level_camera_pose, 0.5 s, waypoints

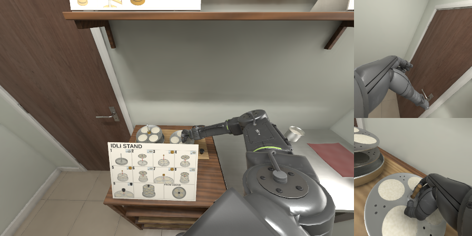R 36 658 543, -35 93 -4, -12 0 99, 9, tips 15 24 90, 15 53 91, 6 37 55, -8 34 50, -18 33 45. L -378 82 193, 4 39 92, 100 3 -6, 81, tips 13 10 103, 18 -89 104, 3 -89 105, -11 -90 102, -24 -88 86. Base. Head -35 40. Camera 1605, 0 65 76, 100 0 0
R509665386465593496488500599009t500500500i500500500m500500500r500500500l500500500 L406520298504539592600503494081t500500500i500500500m500500500r500500500l500500500 B500500500 E500500

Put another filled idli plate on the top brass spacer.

R509652386465593496489500599000t500510495i502488494m500501498r500501498l500501498
